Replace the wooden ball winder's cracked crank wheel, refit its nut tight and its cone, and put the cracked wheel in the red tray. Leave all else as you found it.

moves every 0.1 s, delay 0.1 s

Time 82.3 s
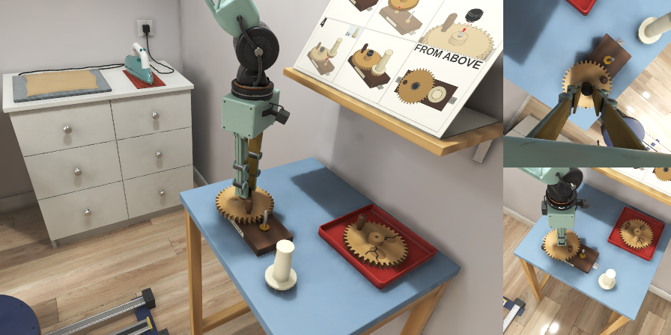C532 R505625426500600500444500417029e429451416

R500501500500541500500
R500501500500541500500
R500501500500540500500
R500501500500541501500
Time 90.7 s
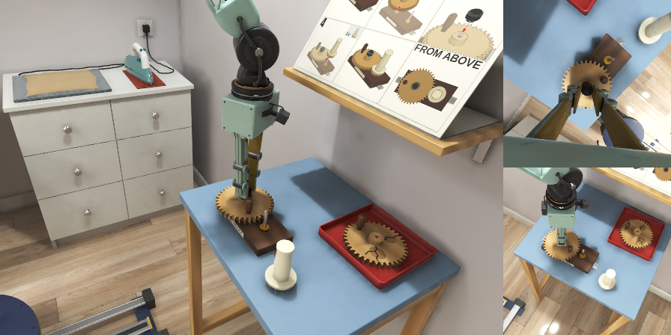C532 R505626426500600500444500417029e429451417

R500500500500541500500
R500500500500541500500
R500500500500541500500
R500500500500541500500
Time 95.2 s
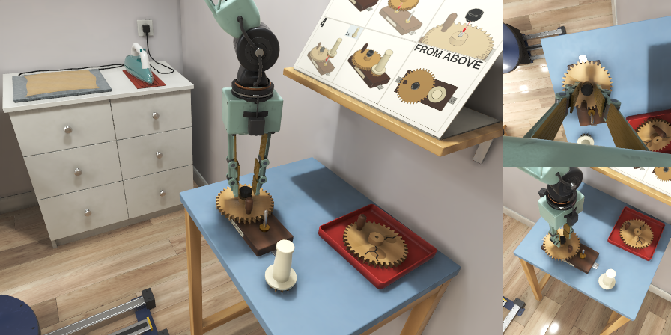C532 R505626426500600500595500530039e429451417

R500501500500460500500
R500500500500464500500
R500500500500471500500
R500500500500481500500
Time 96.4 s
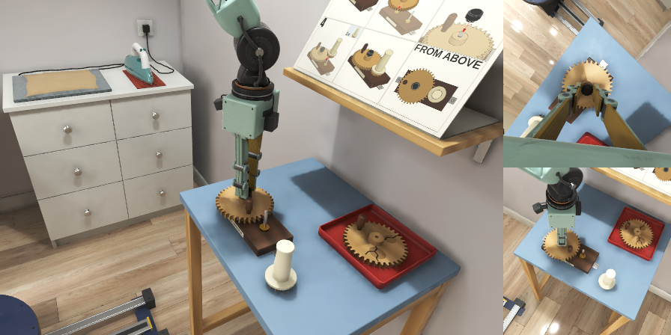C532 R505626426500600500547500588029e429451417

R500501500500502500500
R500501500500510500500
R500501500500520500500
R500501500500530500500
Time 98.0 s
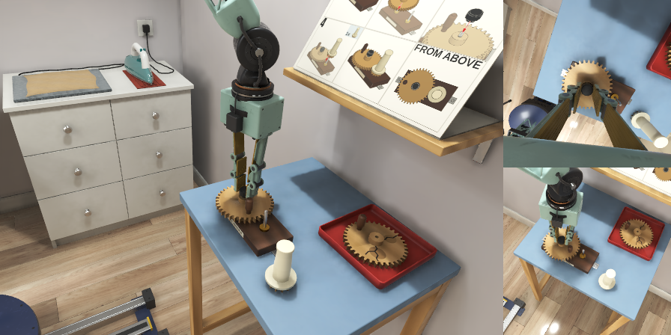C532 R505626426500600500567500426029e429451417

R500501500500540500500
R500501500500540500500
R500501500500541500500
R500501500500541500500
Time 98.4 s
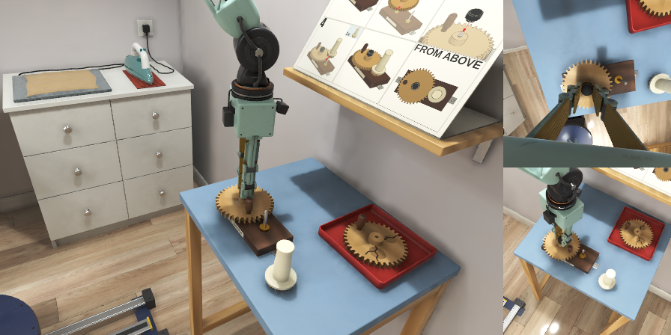C532 R505626426500600500512500401029e429451417

R500501500500541500500
R500501500500540500500
R500501500500540500500
R500501500500541500500
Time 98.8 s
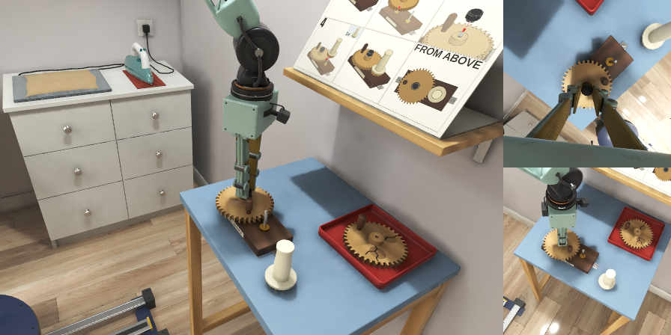C532 R505626426500600500451500413029e429451416

R500501500500541500500
R500501500500540500500
R500501500500540500500
R500501500500541500500
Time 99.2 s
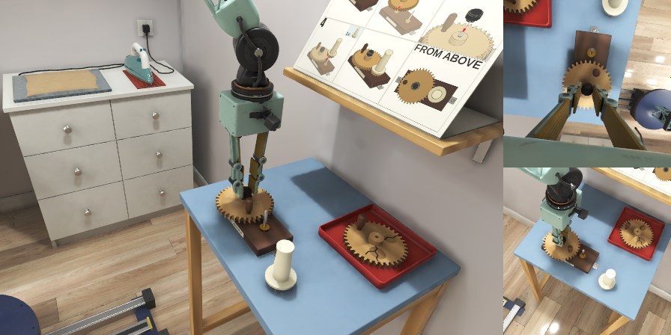C532 R505626426500600500410500457029e429451417

R500501500500541500500
R500501500500540500500
R500501500500539500500
R500501500500533500500
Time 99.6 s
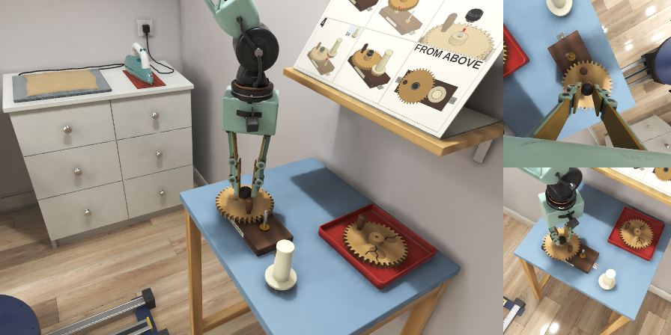C532 R505626426500600500402500517029e429451417

R500501500500526500500
R500500500500515500500
R500500500500506500500
hold
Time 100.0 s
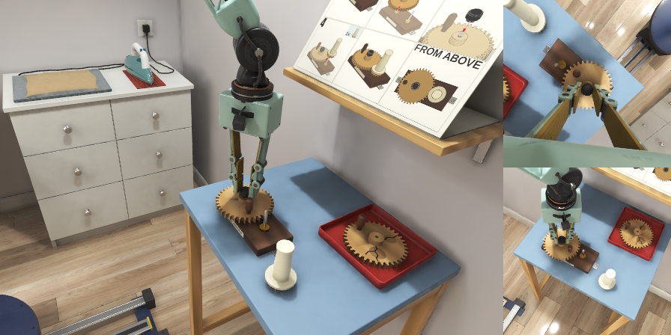C532 R505626426500600500411500545030e429452417

hold
R500500500500502500512
hold
hold
hold
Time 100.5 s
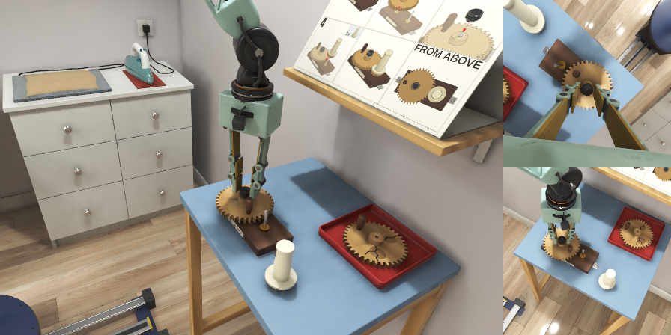C532 R505626426500600500411500546042e429452417

hold
hold
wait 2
R500491500
R500481499500499500506
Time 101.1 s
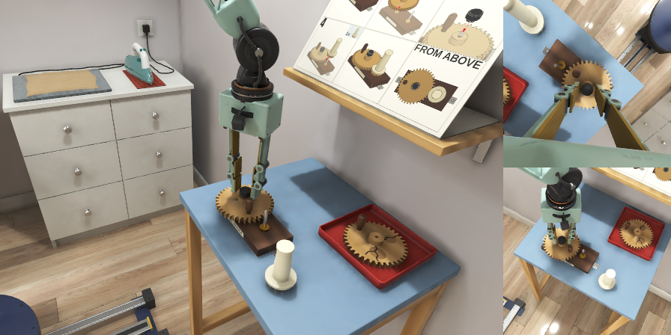C532 R505626426500600500412500547042e429452417

R500468496501496499500
R501464492501492498509
R501473483500483496500
R503488476499474493500
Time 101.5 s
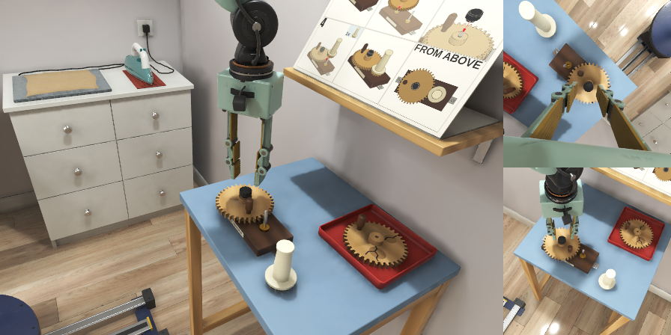C532 R505612423504600501408503539051e423443415

R503499471498470492500
R502499470497470491504
R503501471495471491500
R503501471494471491500
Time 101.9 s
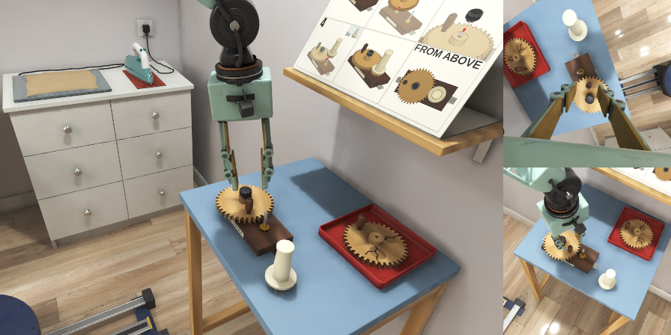C532 R506611411516599502401516495055e419436407

R503501472492471491500
R502501471491472491504
R502501472490472491500
R503501471489472492500
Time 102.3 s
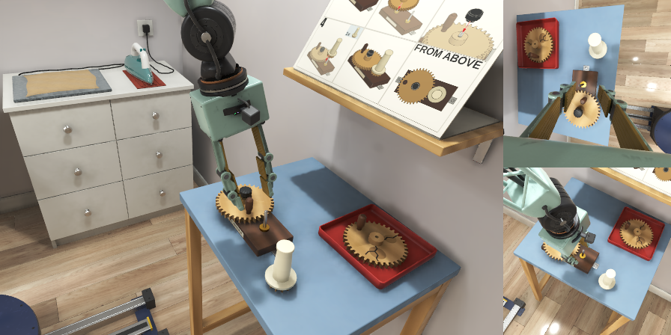C532 R508612399528596500416525451059e417433400

R503500472488473492500
R502501472488474492504
R501501476489478493500
R502500480491482495500
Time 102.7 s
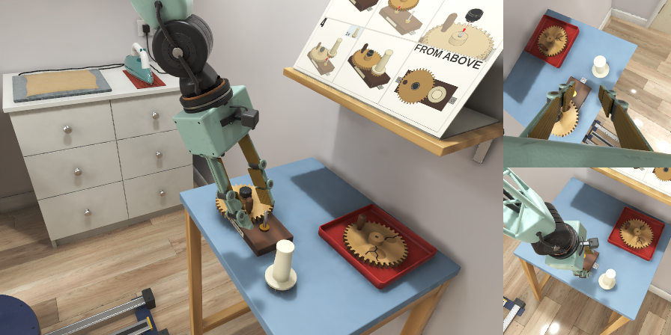C532 R509612387540592498446522419063e416432393

R503499480491485496500
R502500478489484496500
R502501477487481494500
R502501477487483494503
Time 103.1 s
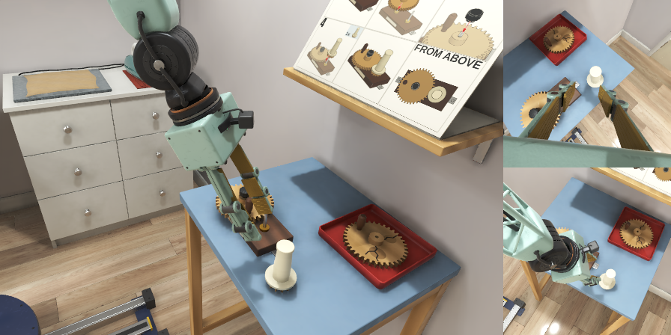C532 R510612379547588496471511405063e416433388

R501501483490487496500
R501500492494493498500
R500500496497498499500
R500500499499500500500
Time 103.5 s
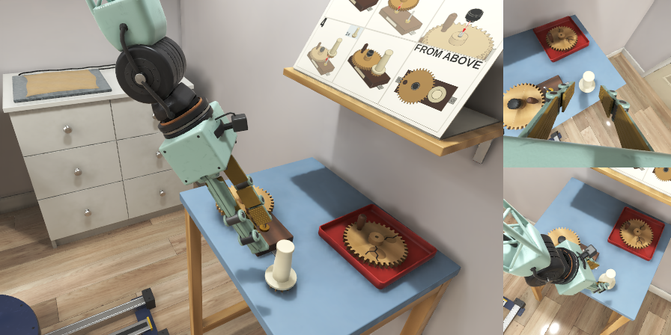C532 R510612373553585494488501401066e416434384

hold
hold
hold
hold
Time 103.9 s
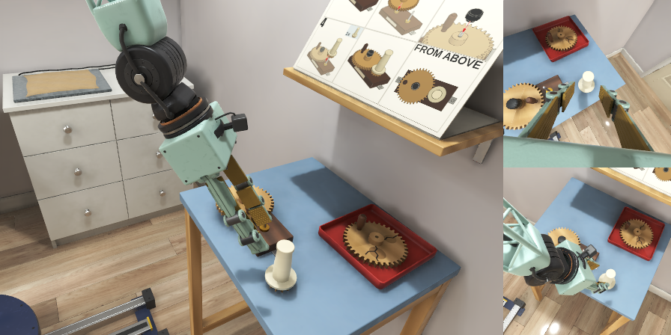C532 R510612373553585494488500401066e416434384

R505509499
R510517499500500500496
R514524498
R515524498500500499493
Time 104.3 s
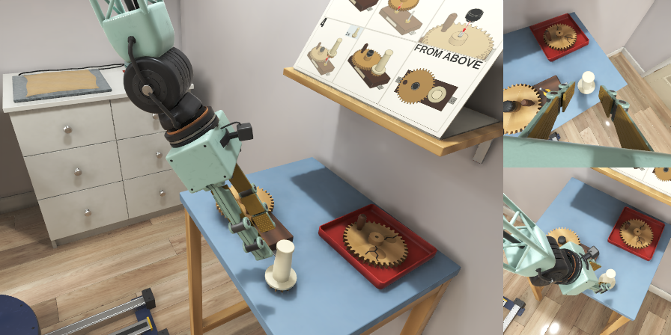C532 R513618372552585494488500401062e419437384

R515524498
R513522498500500499495
R512519498
R512520498500500500497
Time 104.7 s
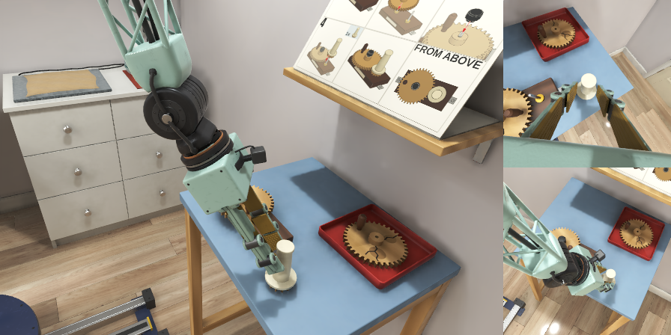C532 R519627372552585494488500401053e426447383

R511518499
R508514500
R505507500
R502503499
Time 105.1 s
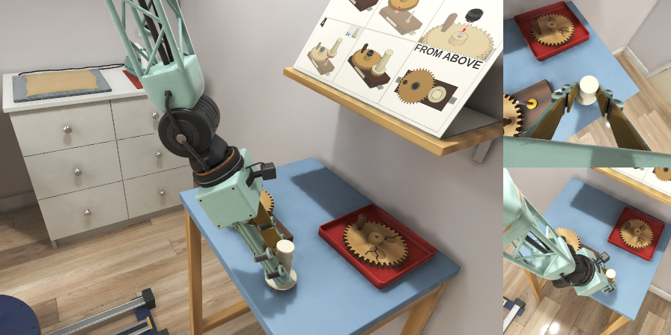C532 R524635371552585494488500401049e431455382

hold
R500500500500500499475
hold
hold
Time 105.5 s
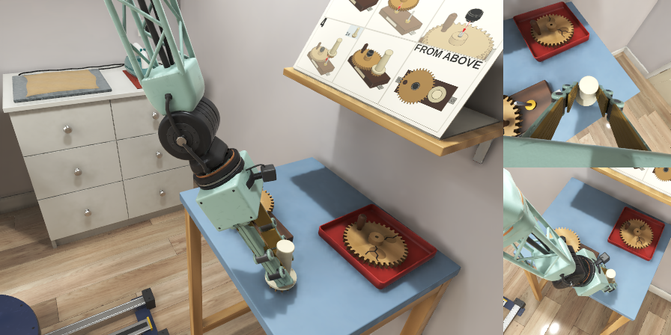C532 R524635371553585494488500401049e431456382

hold
hold
hold
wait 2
R500491500
